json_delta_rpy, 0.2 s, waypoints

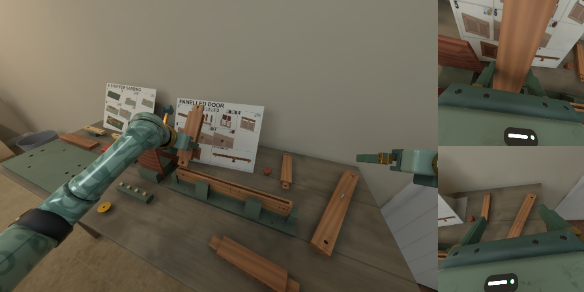R 465 -445 240, 77 -17 -62, -22 -98 -1, 110. L 630 118 180, 69 -28 -67, -38 -92 0, 60. Base. Head 0 36. Camera 178 0 500, 81 0 -59, 0 -100 0

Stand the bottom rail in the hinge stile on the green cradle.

{"right": {"position": {"x": 0.3, "y": 0.0, "z": 0.6}, "rotation": {"roll": 0.3, "pitch": 0.4, "yaw": 0.4}}, "left": {"position": {"x": -6.0, "y": 2.0, "z": 0.0}, "rotation": {"roll": -2.0, "pitch": -4.0, "yaw": 0.6}, "grip": 0.44}, "base": {"forward": 0.0, "left": -0.5, "turn_left": 0.0}}
